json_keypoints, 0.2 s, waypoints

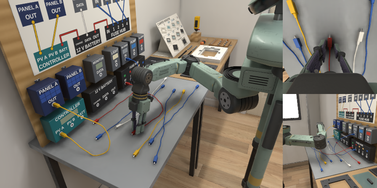R 602 160 23, 5 21 -98, 97 -23 0, 24. Base. Camera 174 795 648, 45 -73 -51, -87 -49 -6
{"arm": {"points": [595.3, 134.7, 139.7, 580.3, 165.0, 22.5, 623.1, 154.9, 22.7]}, "base": [0.0, 0.0, 0.000]}

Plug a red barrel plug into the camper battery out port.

{"arm": {"points": [595.2, 134.6, 138.8, 592.0, 162.1, 21.6, 611.5, 157.5, 21.7]}}
